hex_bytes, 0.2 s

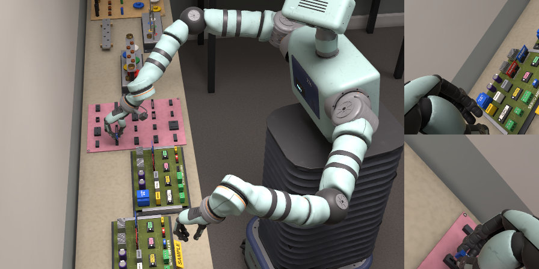R -286 1315 1453, 0 100 0, -99 0 -12, 0, tips 12 32 104, 20 44 105, 5 45 105. L -25 1136 892, 0 100 0, 99 0 -14, 10, tips 13 -28 105, 18 -51 105, 4 -51 106. Base. Camera 2160, 0 67 74, 100 0 0

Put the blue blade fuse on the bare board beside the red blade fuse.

8A87386917E27F7800FE8800800800800800800800800800800800800800800800E00800800800800800800800800800800800800
